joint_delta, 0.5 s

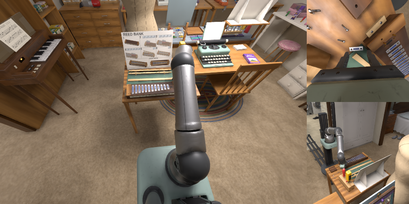R joints 0 62 -27 60 36 75 100, 681 -106 808, -9 22 -97, -76 61 21, 56. Torso joints 453. Camera 4 143 1453, 57 -5 -82, -10 -100 0

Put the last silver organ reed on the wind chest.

R510514512508515478487500
